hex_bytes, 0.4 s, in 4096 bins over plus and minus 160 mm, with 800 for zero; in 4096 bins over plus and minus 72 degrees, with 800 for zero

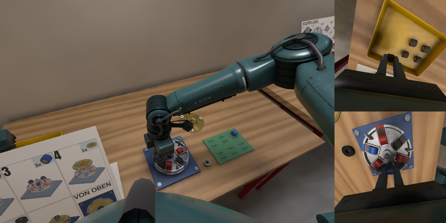R -23 483 277, -1 100 0, 39 0 -92, 17. L -530 497 253, -1 100 1, 83 0 56, 17. Base. Head -8 45. Camera 565, 0 71 70, 100 0 0

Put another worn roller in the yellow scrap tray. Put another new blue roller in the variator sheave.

7FE8008C8808813800FFF7EC7F59A780B807800FFF800800800800800
